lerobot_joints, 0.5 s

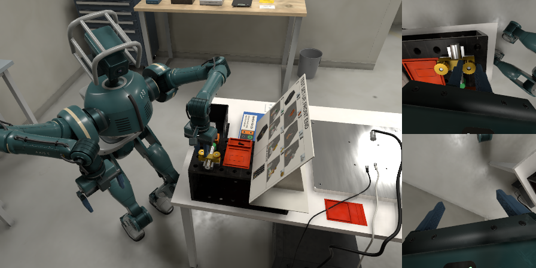R joints -15 127 28 114 127 -84 36, 370 -307 267, 0 0 -100, 0 100 0, 110. L joints 115 19 -96 85 -67 94 -11, 465 48 256, 0 0 -100, -97 -24 0, 25. Torso joints 256. Base. Camera 981 -467 1022, -52 52 -68, 73 68 -4
{"right_j1.pos": -14.9, "right_j2.pos": 127.4, "right_j3.pos": 28.4, "right_j4.pos": 113.6, "right_j5.pos": 126.7, "right_j6.pos": -83.8, "right_j7.pos": 35.9, "right_grip.pos": 100, "left_j1.pos": 114.8, "left_j2.pos": 19.1, "left_j3.pos": -96.3, "left_j4.pos": 84.9, "left_j5.pos": -67.2, "left_j6.pos": 94.3, "left_j7.pos": -10.7, "left_grip.pos": 23, "t1.pos": 256.3, "forward.pos": 0.0, "left.pos": 0.0, "turn_left.pos": 0.0}

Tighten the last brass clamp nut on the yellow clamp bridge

{"right_j1.pos": -14.9, "right_j2.pos": 127.3, "right_j3.pos": 28.4, "right_j4.pos": 113.6, "right_j5.pos": 126.6, "right_j6.pos": -83.8, "right_j7.pos": 35.8, "right_grip.pos": 100, "left_j1.pos": 109.8, "left_j2.pos": 19.0, "left_j3.pos": -89.6, "left_j4.pos": 84.6, "left_j5.pos": -71.7, "left_j6.pos": 98.8, "left_j7.pos": -72.5, "left_grip.pos": 0, "t1.pos": 256.7, "forward.pos": 0.0, "left.pos": -0.2, "turn_left.pos": 0.0}
